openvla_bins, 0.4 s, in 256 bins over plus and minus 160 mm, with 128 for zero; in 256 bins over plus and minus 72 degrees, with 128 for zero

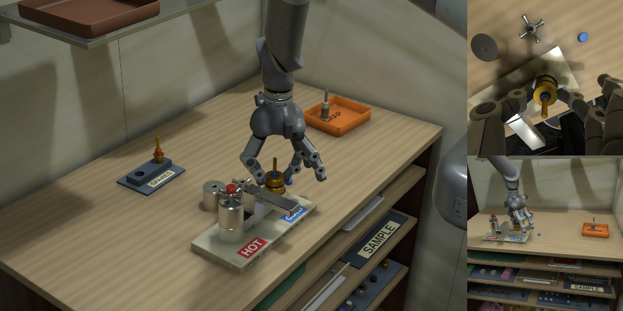R 88 40 1432, -1 86 51, 95 -15 28, 35, tips 0 -30 176, 30 95 176, 0 28 178, -30 97 176. Camera 860, 0 -86 -51

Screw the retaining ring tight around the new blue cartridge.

127 128 128 128 166 150 66 128 120 130 128 128 128 128 140 131 128 130 128
